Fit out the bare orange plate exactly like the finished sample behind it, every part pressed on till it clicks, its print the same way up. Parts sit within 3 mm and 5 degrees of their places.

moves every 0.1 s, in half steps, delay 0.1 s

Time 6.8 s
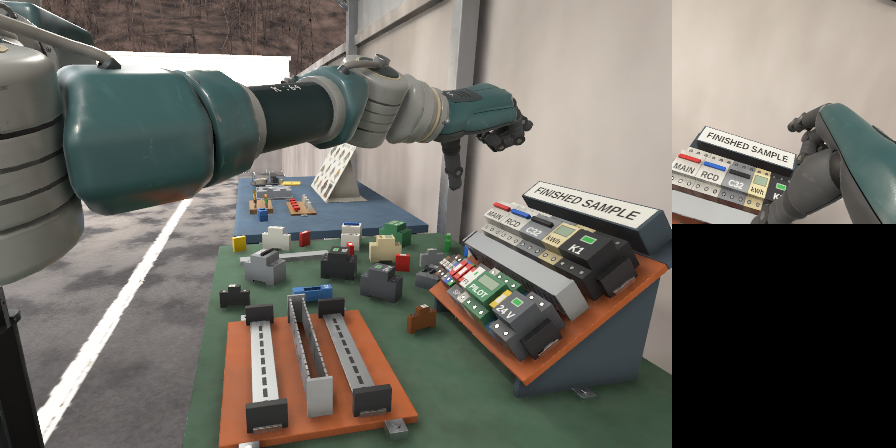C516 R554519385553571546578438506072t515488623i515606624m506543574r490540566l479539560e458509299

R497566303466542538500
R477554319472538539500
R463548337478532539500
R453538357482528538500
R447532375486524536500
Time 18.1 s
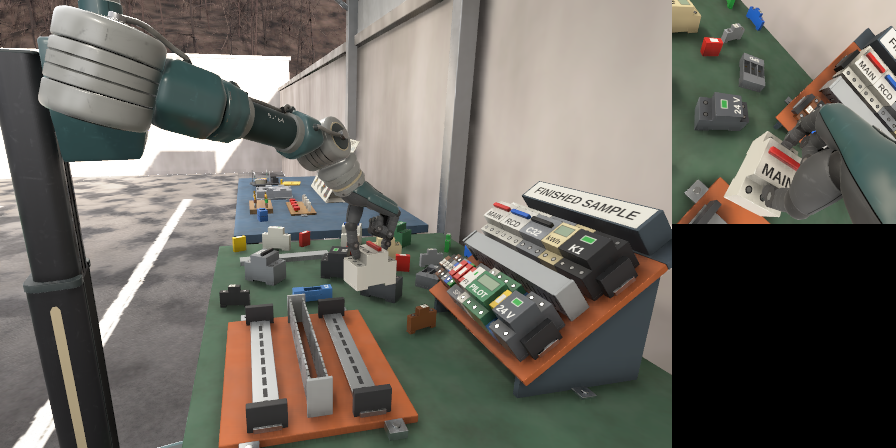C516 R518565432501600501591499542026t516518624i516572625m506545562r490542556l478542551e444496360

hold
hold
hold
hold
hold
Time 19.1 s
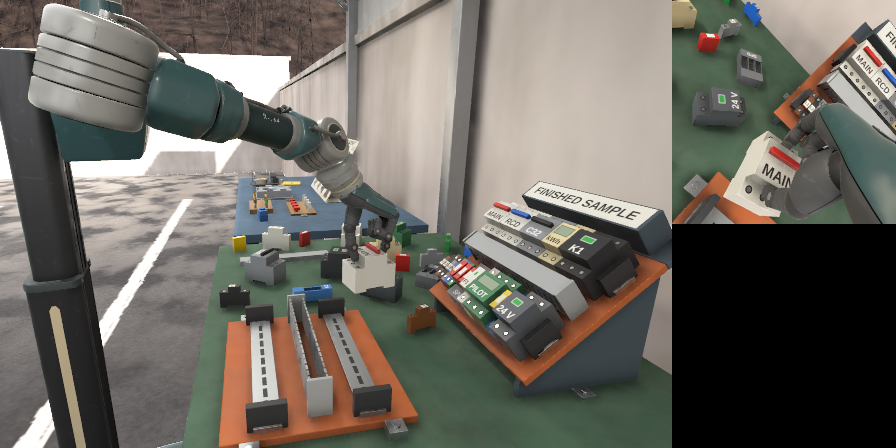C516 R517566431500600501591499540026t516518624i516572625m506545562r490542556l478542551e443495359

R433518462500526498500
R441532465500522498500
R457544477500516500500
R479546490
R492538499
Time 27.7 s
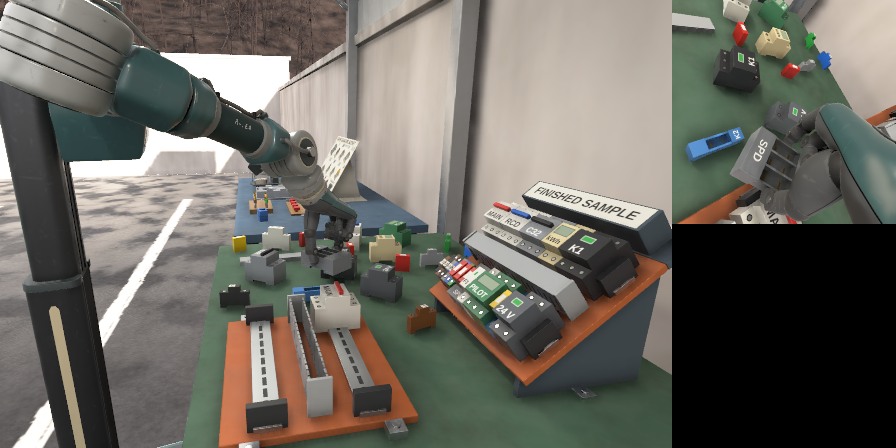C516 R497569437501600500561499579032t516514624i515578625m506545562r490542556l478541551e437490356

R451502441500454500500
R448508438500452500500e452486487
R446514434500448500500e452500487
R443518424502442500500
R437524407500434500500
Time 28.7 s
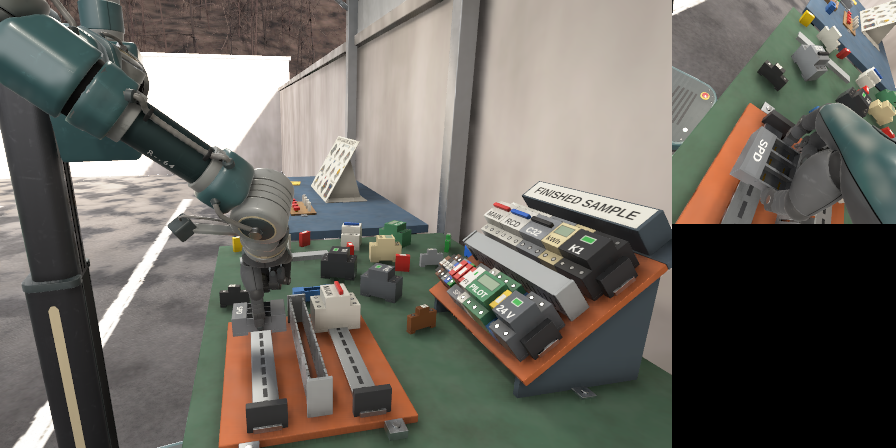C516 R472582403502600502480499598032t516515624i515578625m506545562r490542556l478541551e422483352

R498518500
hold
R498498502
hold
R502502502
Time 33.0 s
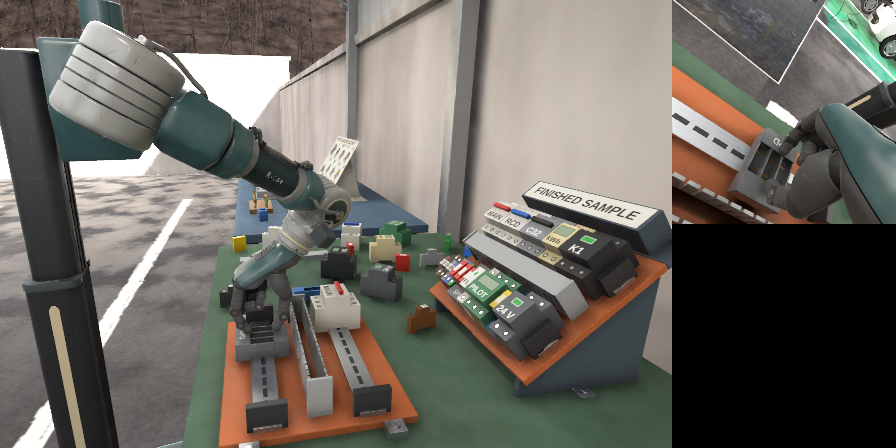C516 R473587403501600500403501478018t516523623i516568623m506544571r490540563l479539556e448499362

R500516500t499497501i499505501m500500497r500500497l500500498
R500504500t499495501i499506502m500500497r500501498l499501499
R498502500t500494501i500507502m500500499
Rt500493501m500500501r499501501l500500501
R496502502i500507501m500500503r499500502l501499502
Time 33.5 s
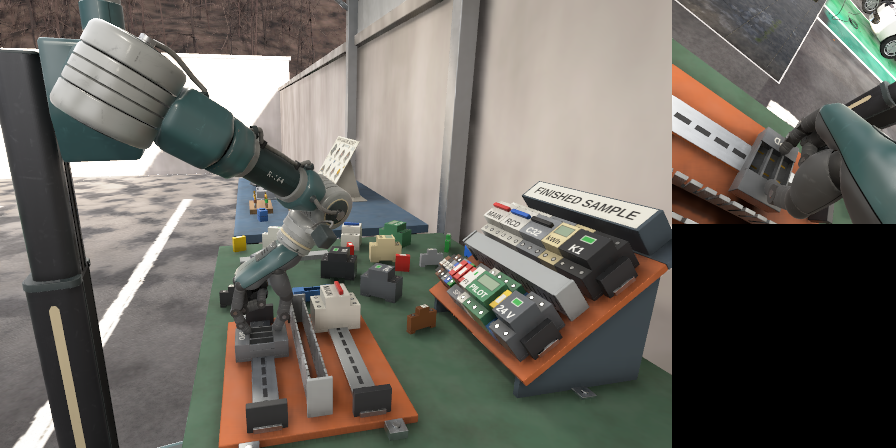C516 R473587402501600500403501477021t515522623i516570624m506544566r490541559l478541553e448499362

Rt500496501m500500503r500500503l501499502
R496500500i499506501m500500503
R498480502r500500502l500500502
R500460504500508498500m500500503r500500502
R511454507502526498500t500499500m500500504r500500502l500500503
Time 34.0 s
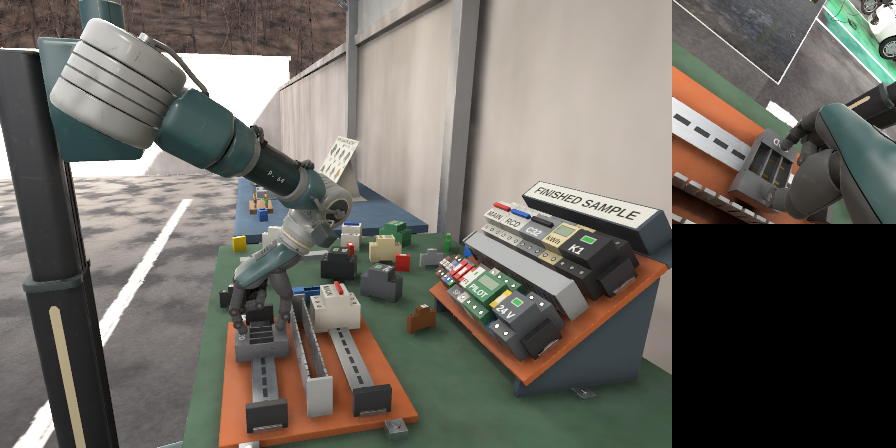C516 R473586402501600500403501477028t515518624i515577625m506544570r490541562l479539556e448498362

R521464510502546498500r500500502l500500502
R536476514504572496500r500500502
R546484517505590495500l500500501
R552486518505600495500r500499501
R552486518508602497500
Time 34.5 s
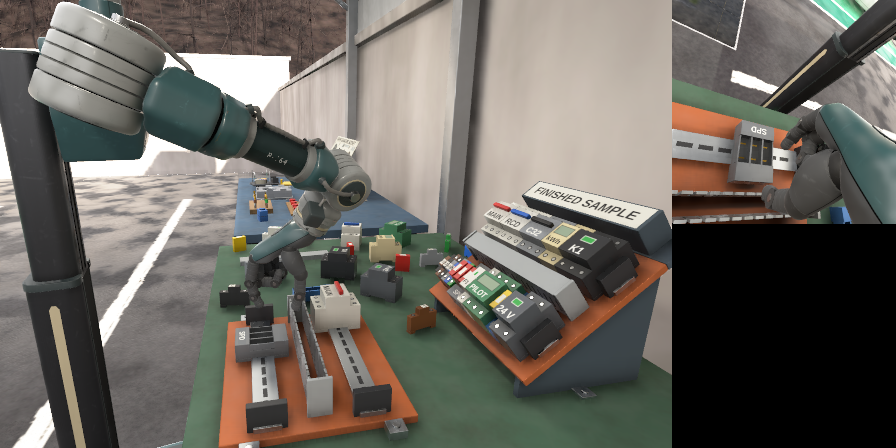C516 R481577405504600502404503526029t515517624i515577626m506544574r490541565l478539559e444495359

R550484518508604497500
R550484518510604497500
R552486518510604497500
R552486518512604497500
R552486518512602497500
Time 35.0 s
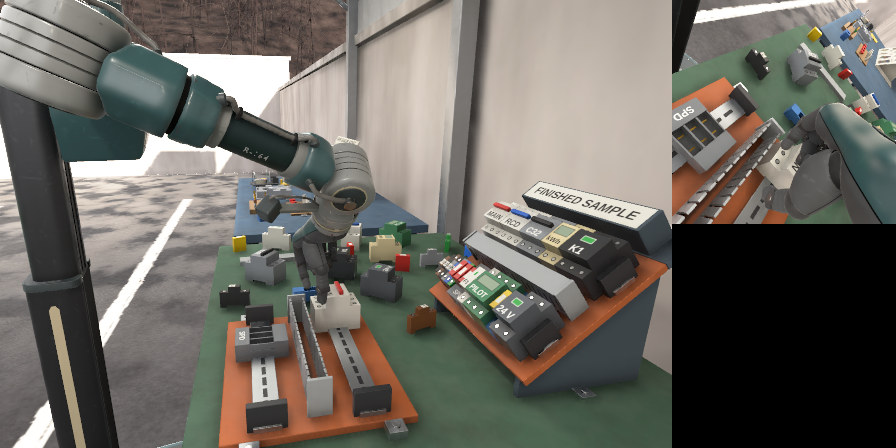C516 R495574410507600504464499593029t515517624i515577626m506544574r490540566l478539559e437491356

R550486518512600499500
R544488517512590499500e475488491
R536490514510578499500
R532492512510568497500
R523494511508552499500e504482504
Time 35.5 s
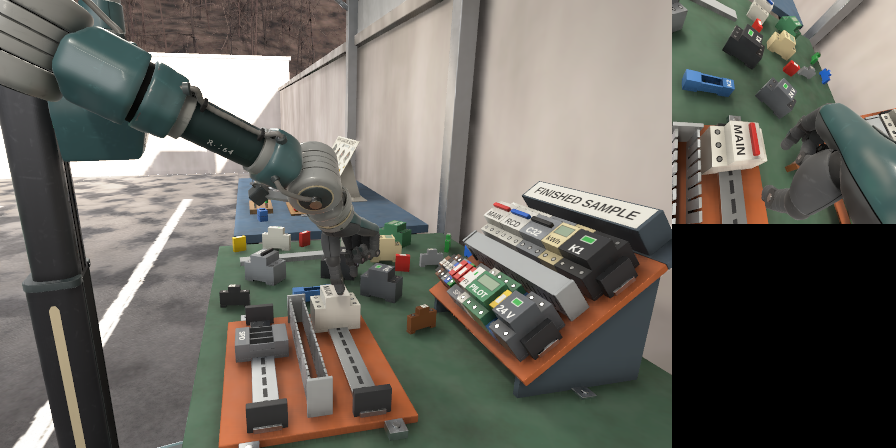C516 R508570414512599506545489589029t515517624i515577626m506544574r490540566l478539559e430487354

R518494512506536499500e511480505
R513494511504528500500e511482505
R511494509504528500500e511486505
R511494509504528500500
R511496509506528499500
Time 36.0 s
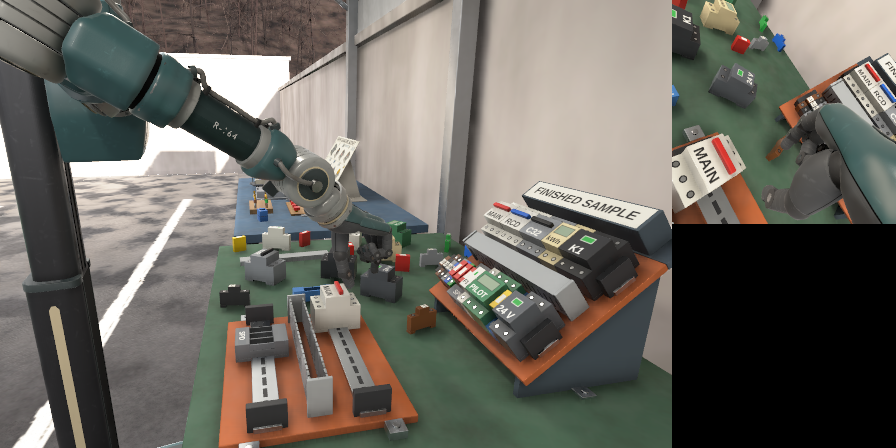C516 R514569415514599507573485567029t515517624i515577626m506544574r490540566l478539559e432483355

R511496509506528499500
R513496511506534501500
R519494510506542501500
R523492509508550501500
R525492511510552501500
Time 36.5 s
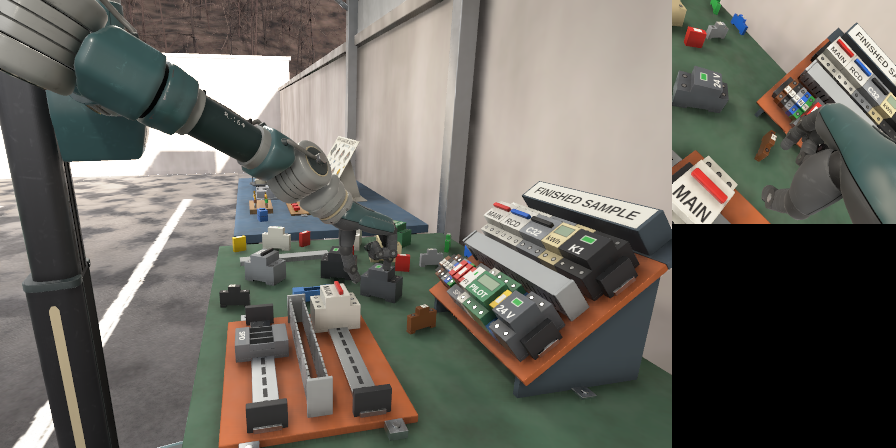C516 R518568417516598508589482542029t515517624i515577626m506544574r490540566l478539559e433486355

R534490512512564501500
R544488517516584502500
R550486518521598504500
R555486520523602503500
R551486520523598505500
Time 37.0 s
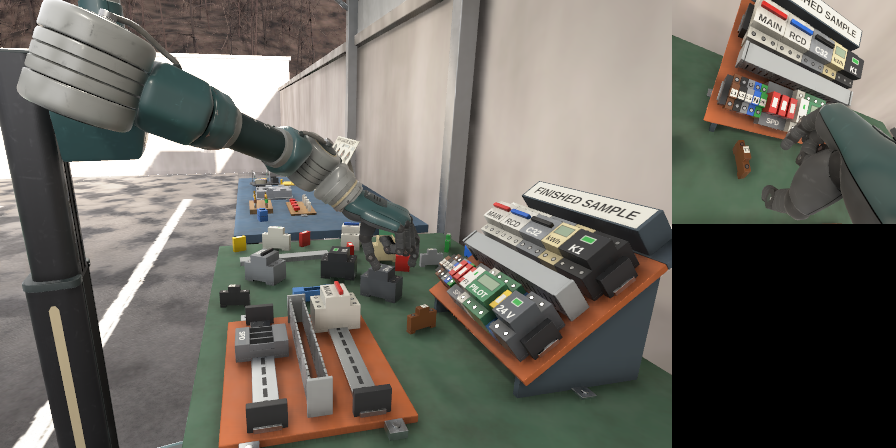C516 R529565420519598511596483477029t515517624i515577626m506544574r490540566l478539559e445497360

R548486518523596505500
R538498516519580506500
R528516513515558504500
R515546506508536503500
R504578502e513532525
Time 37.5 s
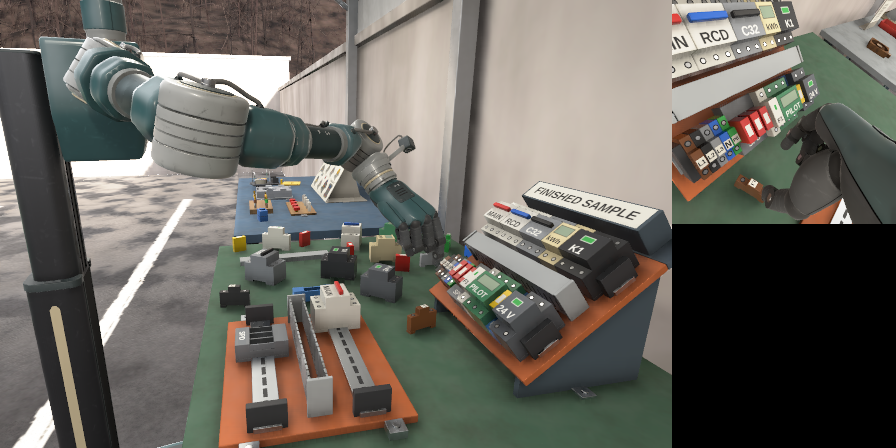C516 R542566425524596513551499414029t515517624i515577626m506544574r490540566l478539559e464512377

R496588500e506526515
R496572500500500500500
R498542500
R496516502
hold
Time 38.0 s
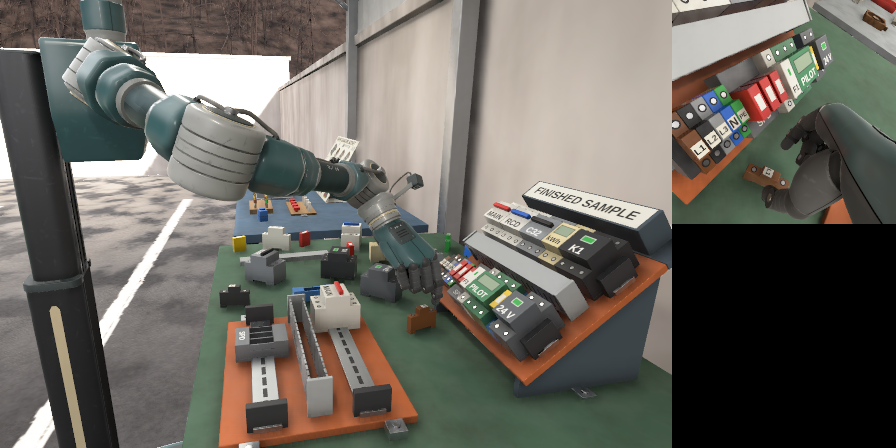C516 R542582425524596513547500412029t515517624i515577626m506544574r490540566l478539559e465517380

hold
R498500500i500499500
R498512502t500506500i500494500
R496526504t500507500i500492500
R496532504i500495499m500500499
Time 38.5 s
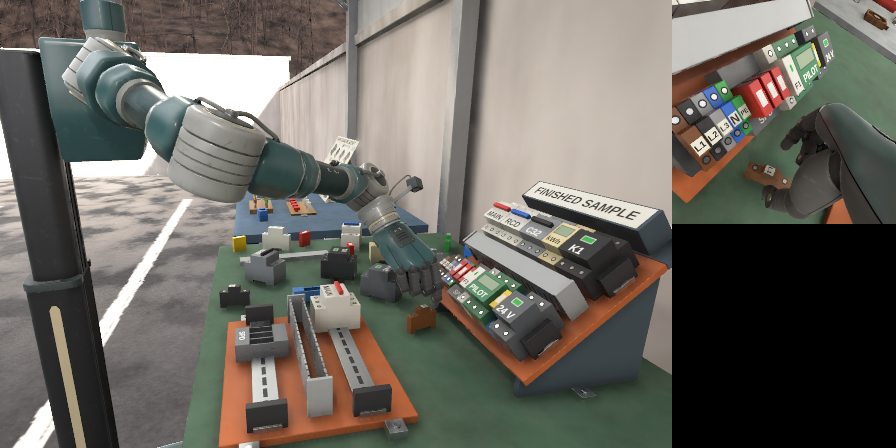C516 R542584425524596513547500412027t515518624i515576626m506544574r490540566l478539559e465517380

R496530502502500500500t499500500i500498500m500499500
R496518500t500503500i500496500
Rt500504500m500500501
Rt500502500i500498500
Rt501509498i501491498m500501498r500500498l501500499
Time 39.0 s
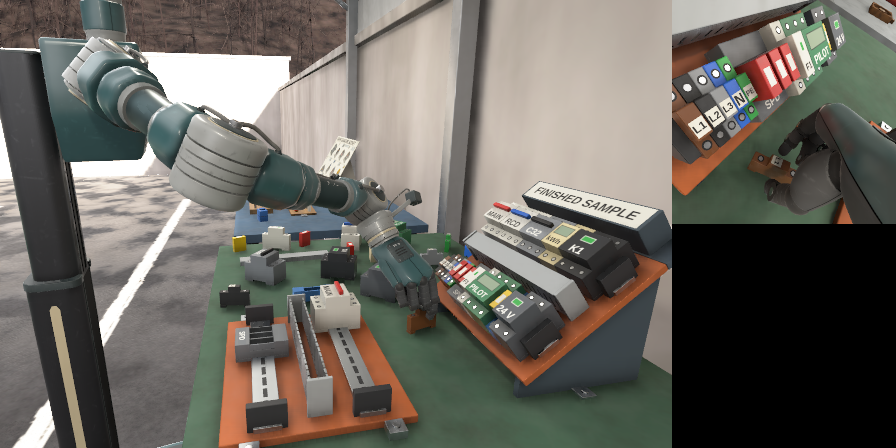C516 R542590425524596514547501412016t515525624i515568625m506543574r490540566l478539559e465520381

Rt500504500i500496500m500501500r500500501l501500500
R498502500t500503500i500497500m500500501r500500501
R500504500500502500500t499501501i499499501m500500501
Rt500503500i500496500
Rt499504500i500496500
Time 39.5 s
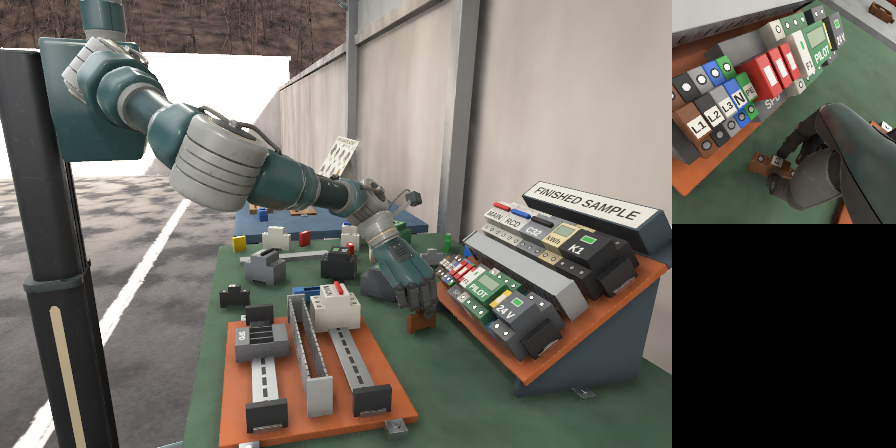C516 R542591425524596514547501412008t515530624i516563625m506544574r490540566l479539559e465520381

Rt500504500i501495500
Rt500504500i501496500
Rt500502500i500499500
Rt500505498i500495498r500500499
Rt501510497i501489496m500500497r500500497l500500497
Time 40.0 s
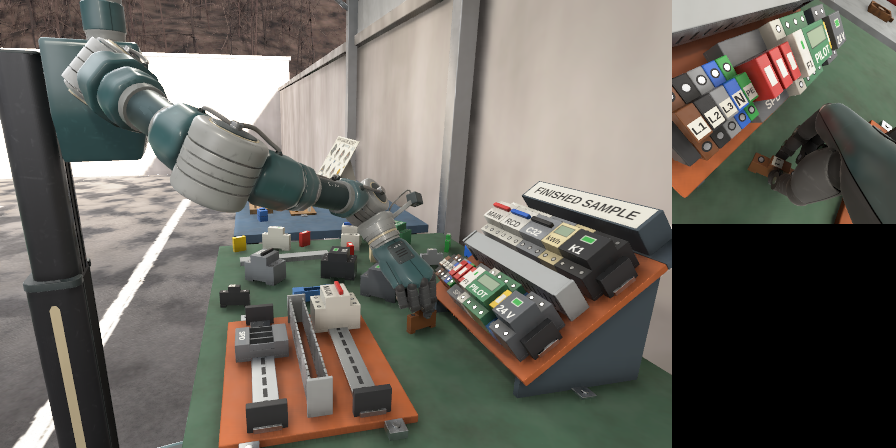C516 R542591425524596513547501412002t515534625i516559626m506544574r490540566l479539559e465520382

Rt501513495i502486494
Ri502487495m500500497r500500497
R496498502t501514495i502487495m500500497r500500497l501500498
R488492503t502514496m500500497r500500497l501501498
R478486505m500500497r500500497l500501498
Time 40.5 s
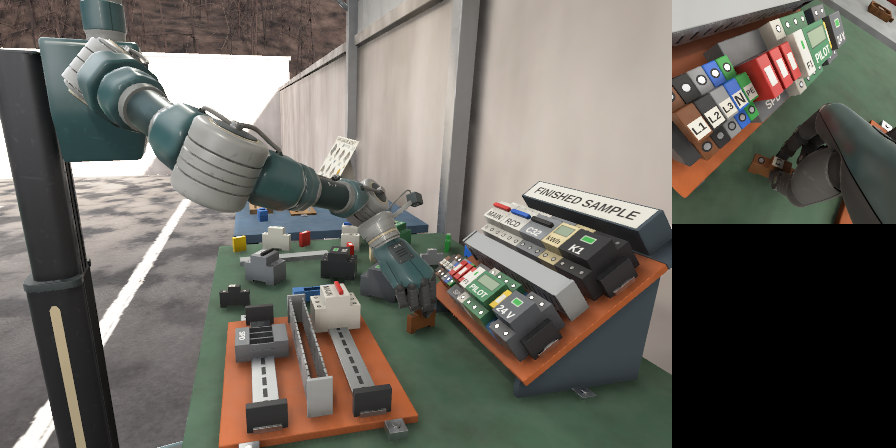C516 R542591425524596513547501412000t515535624i516557625m506544570r490540562l479539556e465520382

R462488506m500500497r500500497l500500498
R453496510m500500497l500500498
R462506506m500500497r500501498l500501498
R480510504
R492508503m500500497r499501498l500501498
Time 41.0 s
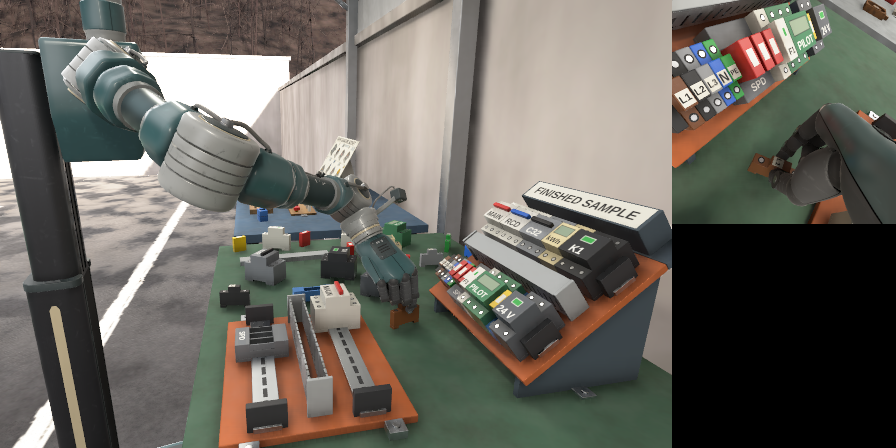C516 R534589426524596513547501412000t515535624i516557625m506544566r491540558l479541553e463519379

hold
hold
Rm500501499r500502499
Rt501510497i501490497r500501500
Rt500503499i500497499m500500501
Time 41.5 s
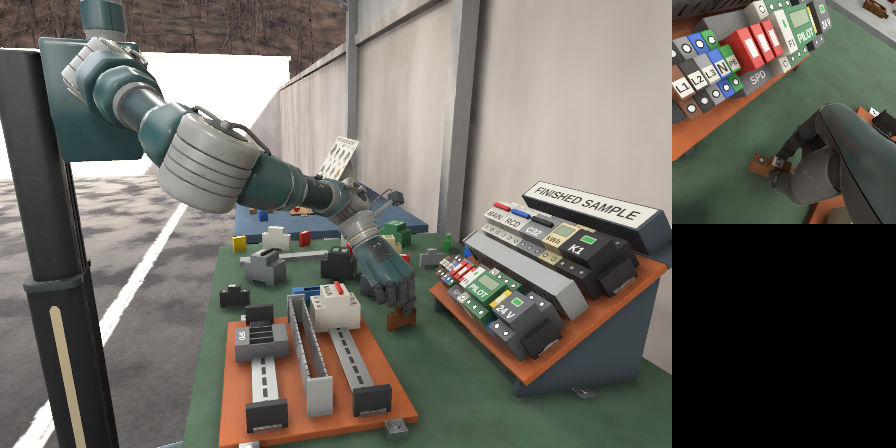C516 R533591427524596513547501412001t515535624i516557625m507545563r490542556l478542551e462520379

Rt500499500i500501500m500499501r500499500
Rt500499500r500499500
Rt500498500i500501500
Rt500498500i500502500
Rt500494500i499506500m500500501r500500502l500499501
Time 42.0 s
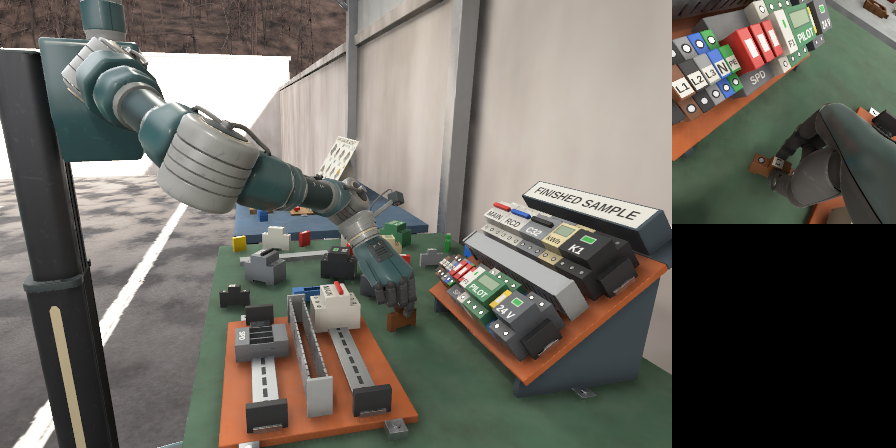C516 R533591427524596513547501412004t515533624i516559625m507544564r490541556l478542551e462520379

Rt500491500i499511500m500500502r500499504l500499503
Rm500499507r500499507l500499503
Rm500500505l501499505
Rm500500503r500500504l500500503
Rm500500502r500500502l500500503
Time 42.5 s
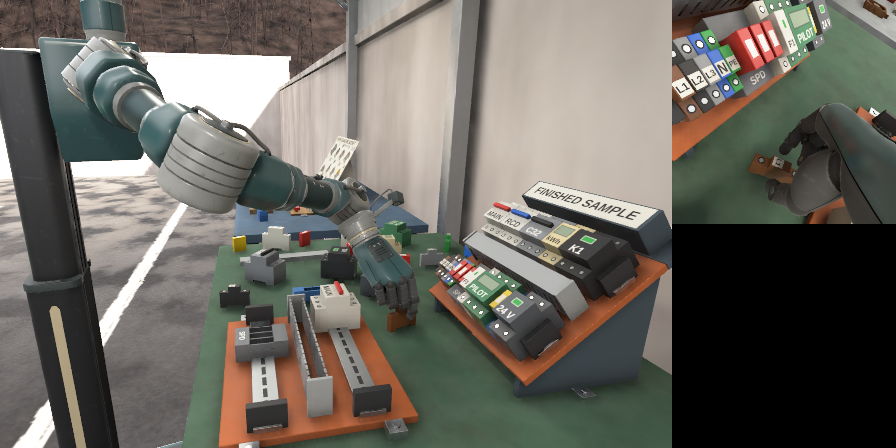C516 R533591427524596513547501412018t514524624i515570625m507544569r490540563l479540556e462520379

R498496500r500500502
R498480502m500500502l500500502
R498464502498498500500t501499500m499500502
R498464502494486501500m499500502
R498474500490470499500m500500502l501499501
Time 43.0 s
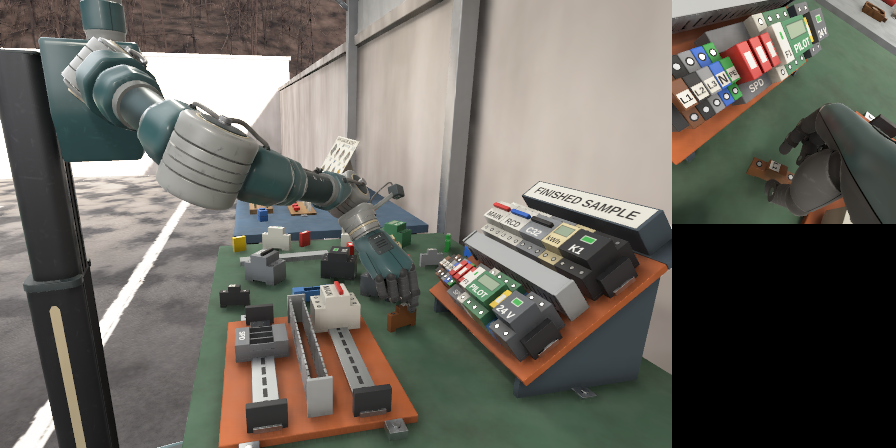C516 R533585427523597513550499413019t515523624i515571625m506543572r490540566l478540559e462518378

R498486500486452502500m500500502e487472477
R498494502484438502500e483466472
R500494502482430504500
R500494502482428504500
R500494502484428504500
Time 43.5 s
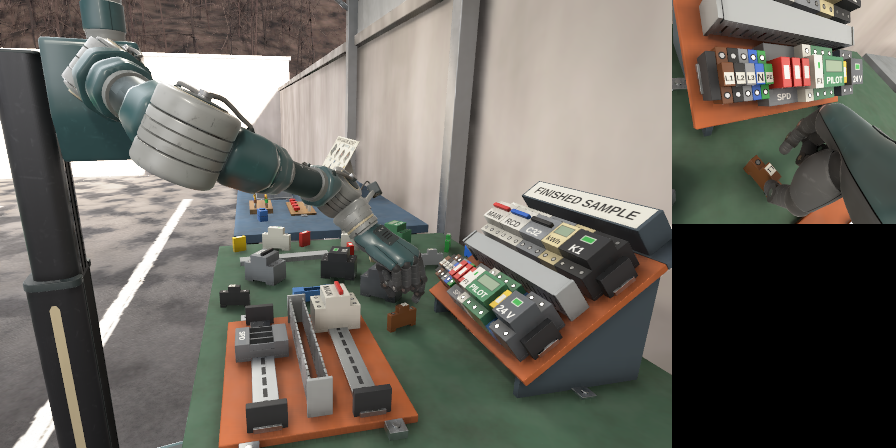C516 R533583427516598509584491447019t515523624i515571625m506543574r490540566l479539559e459512372

R498494502487428506500
R498494502487428508500
R498494502489426507500
R500496504491426507500
R500496502493430507500
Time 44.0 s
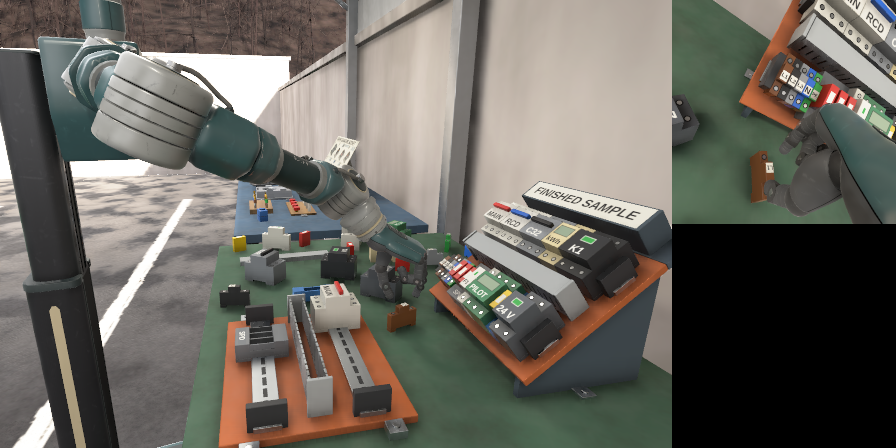C516 R533583427506600503599494511019t515523624i515571625m506543574r490540566l479539559e453505366

R500502502495446507500e506484501
R500510500496462504500
R498524502498480502500
R494534501500492500500
R494524501
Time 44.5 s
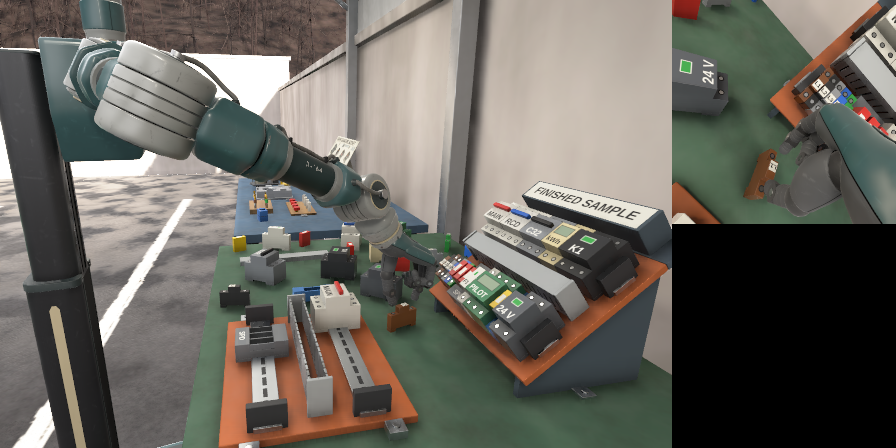C516 R534586427501600501589499546019t515523624i515571625m506543574r490540566l479539559e454502366

R496508502
R496500502
R496500502498500500500
hold
hold
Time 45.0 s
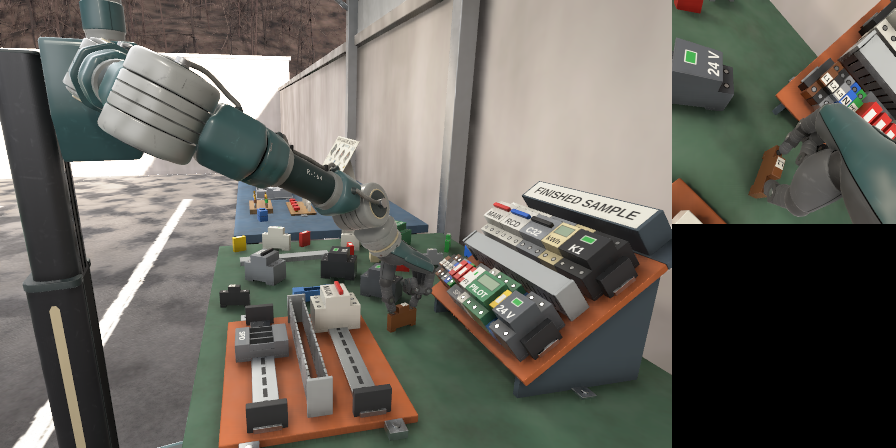C516 R534589427501600501589499546019t515523624i515571625m506543574r490540566l479539559e455504367

R496500500500494500500t500502500i500497500
R494502499500490500500t500508500i500492500
R494502499500492500500t500501500i500498500
Rt500507499i501493498m500500499r500501499l500500499
Rt501513497i502487496m500500497r500500497l500500497
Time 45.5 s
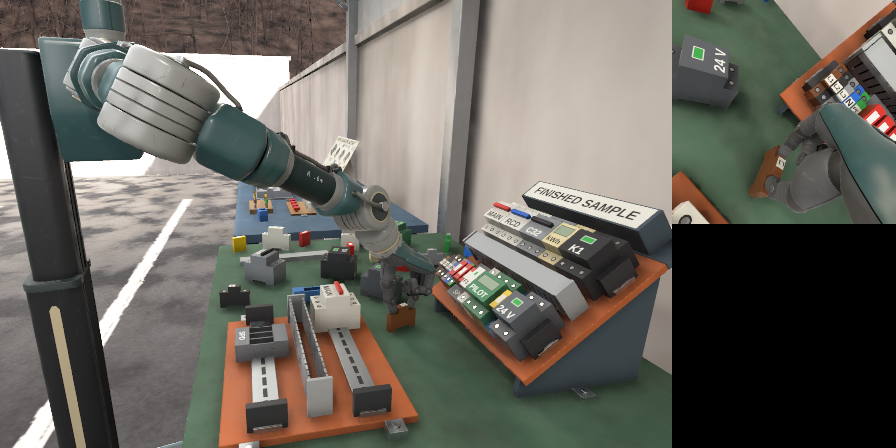C516 R533589427501600501586499551014t515526624i515567625m506543574r490540566l479539559e455503367

Rt501518495i502483495
Rt501515496m500500497r500500497l501501497
Rm500500497r500500497
R496496502m500500497r500500497l501501498
R492476501500494498500m500500497r500500497l500500498
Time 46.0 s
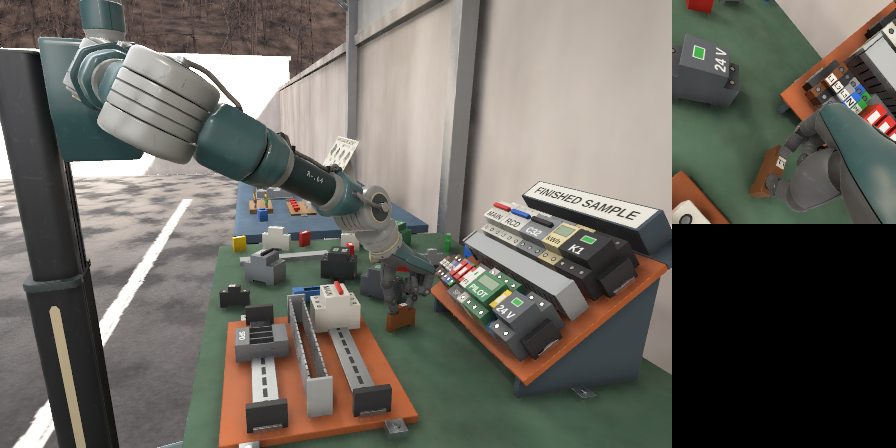C516 R533589427501600501586499551009t515529624i515563625m506543569r490540561l479540555e455503367

R486452502500486498500m500500497l500500498
R472442499500468500500t501516495m500500497r500501497l500500498
R457446497500450502500
R449448496500438500500m500501497l500501498
R441446497500430500500t502515496r499501499
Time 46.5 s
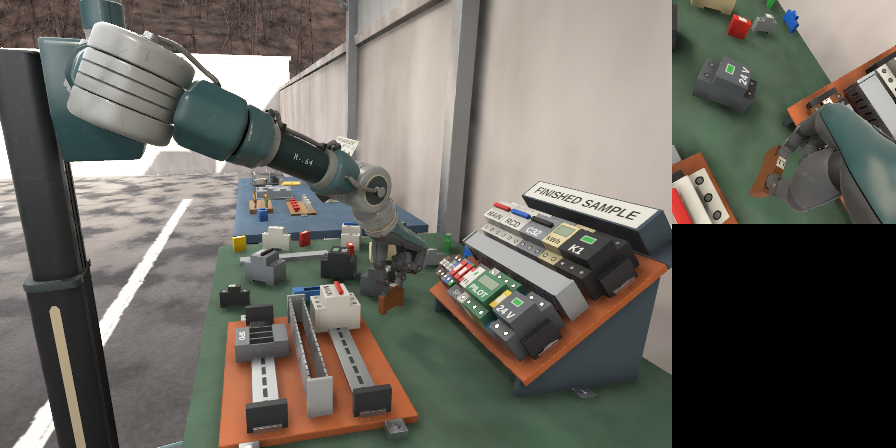C516 R527578426501600500569499572009t515530624i515563625m506543565r491541557l479540552e450499363

R437446497502424500500
R431446498502416500500
R427450496500410500500m500501500r500502499l500501500
R425462495500410502500
R429480494500414502500
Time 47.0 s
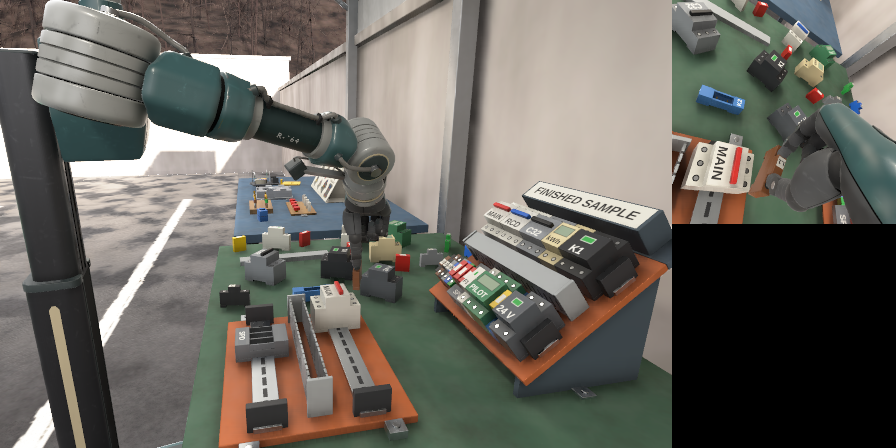C516 R510565424502600501504499600009t515530624i515563625m506545563r490542556l478542551e444495359

R427494493498410502500
R421502493498402502500
R414508492498396502500
R412514492498396502500
R412516492498396500500
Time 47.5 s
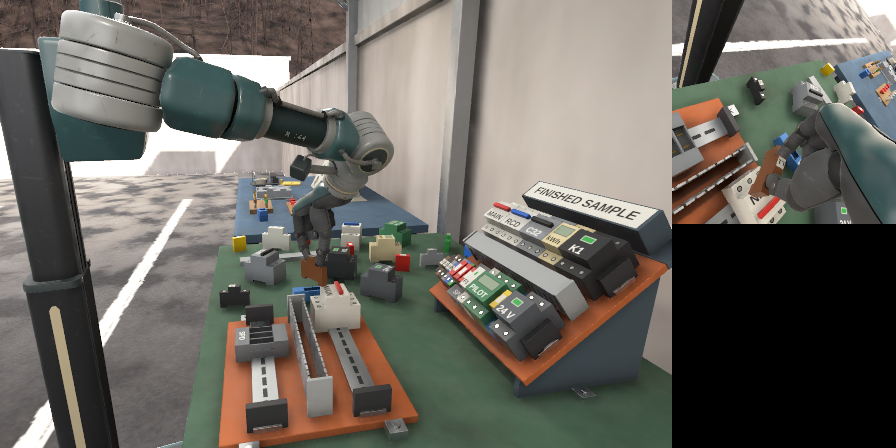C516 R490564422502600501427500568010t515530624i515563625m506545563r490543556l478542551e447496361

R414516492498394500500e517506510
R422516491496404500500e515502508
R433518492496418500500
R449534496498438502500
R466554498498460502500
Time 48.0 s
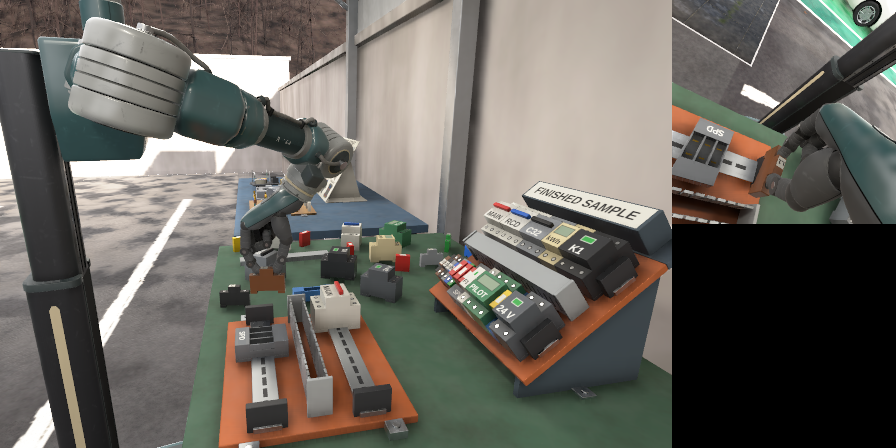C516 R471569420502600501400502491010t515530624i515563625m506545563r490543556l478542551e450497363

R484562498498482500500
R492558499
R496538500500500500500
R496516500
hold
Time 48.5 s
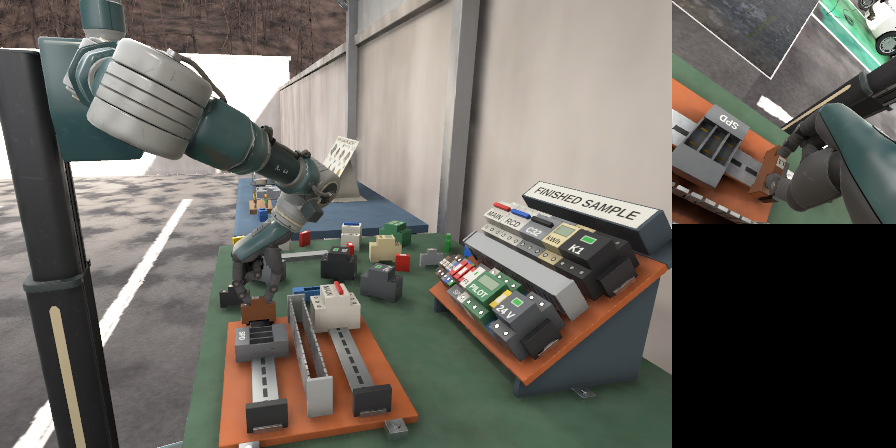C516 R468583419501600500402501479010t515530624i515563625m506545563r490543556l478542551e453502366

hold
R497506512498498500500
R499514522
R498522518
R497528506498500500500
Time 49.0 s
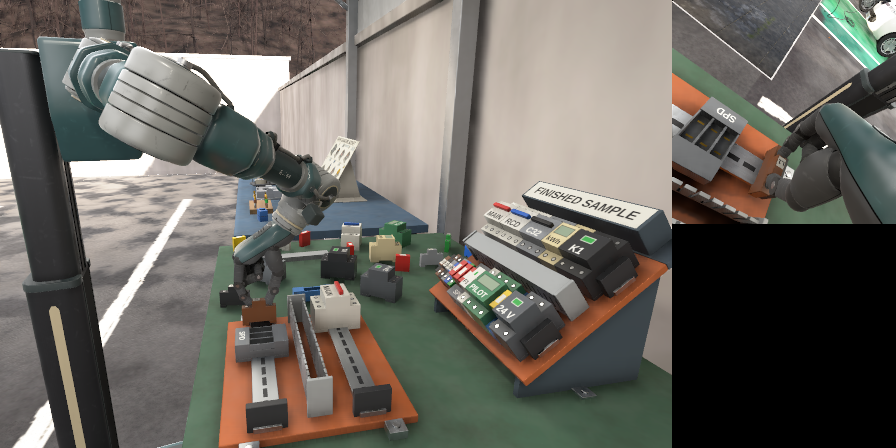C516 R468585422501600500402501478010t515530624i515563625m506545563r490543556l478542551e455504367

R496530500
R496538498
R498538498
R498536498
R500528498
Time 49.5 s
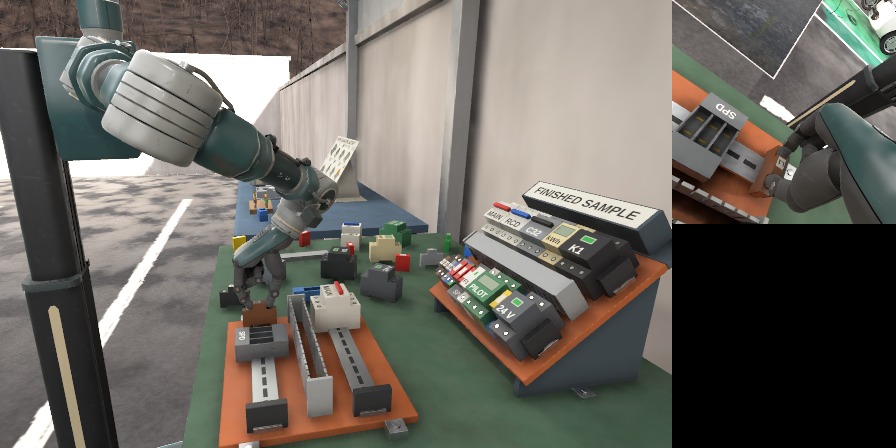C516 R468586422502600499403502478010t516529624i515562624m506545563r490543556l478542551e456505368

R500518500
R500506500
R498498500
R498496502
hold
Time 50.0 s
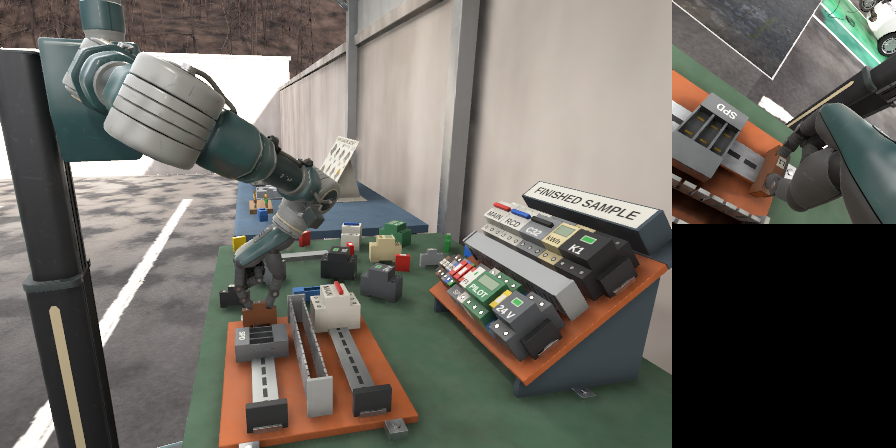C516 R468586422501600499402501478010t515530624i515563625m506545563r490543556l478542551e456505368

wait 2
R496496500t500507498i501492498
Rt500501500i500500501
R498494502t500499500i500501500
R498492502t500499500i500502500
R496478502t500498499i500502499
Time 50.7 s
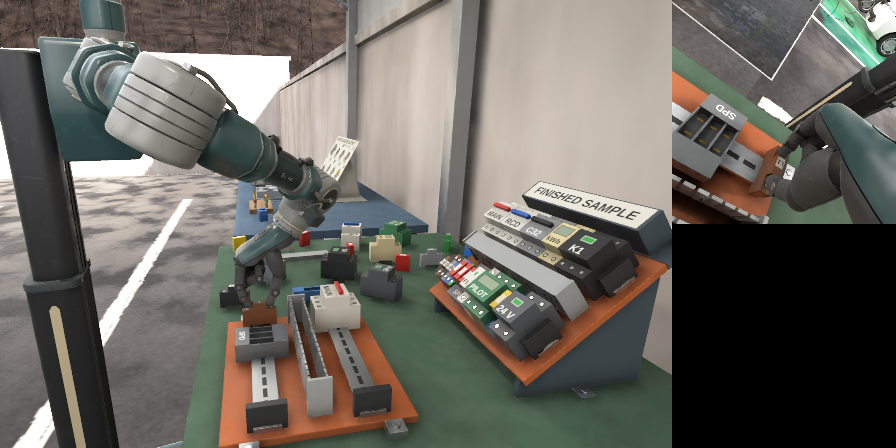C516 R468585422500600499402500478012t515528624i515565625m506545563r490543556l478542551e456505368

R495466505t500498500i500502500
R484466520502502500500t500491500i500508500m500499504r500499504l501498502
R472476537502506500500t500486500i500514500m500500506l500499503
R457494559500510500500t500487500m500500506r500498507l501498505
R445512577500514500500i500507500m500500506l500499504
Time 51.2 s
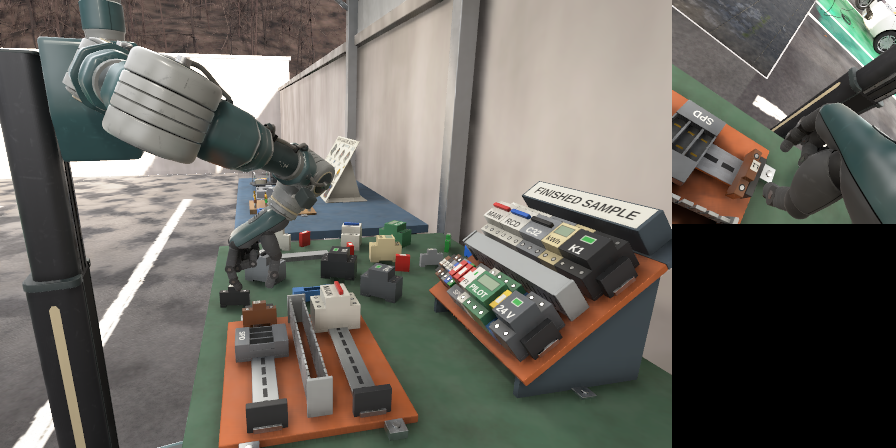C516 R465578427501600500402501481029t515517624i515577625m506545568r490542559l478541554e456503368

R440520586502516500500m500499505r500501503e530526531
R441520581502514500500i500501500r500500502l500500502
R453514562502512500500m500499502r500500502
R467510542502508500500r500499502l500500502
R484504520
